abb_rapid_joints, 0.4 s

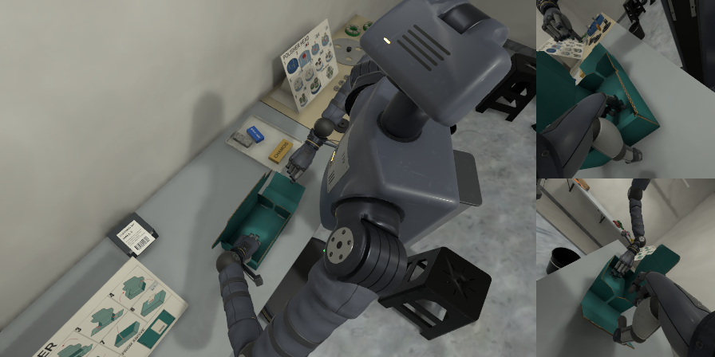R joints -33 72 -38 119 -7 12 18, 195 -197 136, 22 30 -93, 28 89 35, 29, tips 16 17 107, 16 78 107, 6 44 74, -10 40 67, -21 39 60. L joints 26 39 -79 90 78 -41 -79, 300 100 17, 8 -2 -100, 36 93 1, 83, tips 14 1 125, 20 -97 125, 4 -99 125, -12 -97 121, -27 -96 107. Torso joints 910. Base. Camera 219 408 1077, 7 -52 -85, -97 -23 6
T_ROB_R: MoveAbsJ [-32.9,71.9,-38.3,118.9,-7.1,12.1,18.5], vmax, fine, tool0;
T_ROB_R: g_MoveTo 29.3;
T_ROB_R: Set_thumb [15.8,16.6,106.9];
T_ROB_R: Set_index [16.3,78.0,107.2];
T_ROB_R: Set_middle [6.4,43.7,74.2];
T_ROB_R: Set_ring [-9.9,40.2,66.5];
T_ROB_R: Set_little [-21.3,39.0,59.8];
T_ROB_L: MoveAbsJ [26.0,39.4,-78.6,90.5,77.6,-41.4,-78.6], vmax, fine, tool0;
T_ROB_L: g_MoveTo 83.4;
T_ROB_L: Set_thumb [14.3,0.7,124.7];
T_ROB_L: Set_index [20.2,-96.6,124.7];
T_ROB_L: Set_middle [3.8,-98.8,124.9];
T_ROB_L: Set_ring [-12.3,-96.5,121.3];
T_ROB_L: Set_little [-27.5,-95.6,106.8];
Set_torso [909.9];
Set_base [0.0,0.0,0.0];

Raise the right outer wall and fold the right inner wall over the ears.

T_ROB_R: MoveAbsJ [-38.7,72.5,-32.7,101.6,-3.4,37.4,17.5], vmax, fine, tool0;
T_ROB_R: g_MoveTo 29.7;
T_ROB_R: Set_thumb [16.0,16.8,106.1];
T_ROB_R: Set_index [16.3,78.1,107.2];
T_ROB_R: Set_middle [5.9,43.7,74.3];
T_ROB_R: Set_ring [-10.0,40.7,66.3];
T_ROB_R: Set_little [-20.7,39.0,59.8];
T_ROB_L: MoveAbsJ [26.1,38.1,-79.9,88.7,73.5,-41.6,-75.6], vmax, fine, tool0;
T_ROB_L: g_MoveTo 72.4;
T_ROB_L: Set_thumb [15.4,-5.4,125.9];
T_ROB_L: Set_index [20.7,-88.9,126.1];
T_ROB_L: Set_middle [3.6,-103.0,125.6];
T_ROB_L: Set_ring [-12.3,-92.5,121.3];
T_ROB_L: Set_little [-27.5,-93.6,107.8];
Set_torso [908.9];
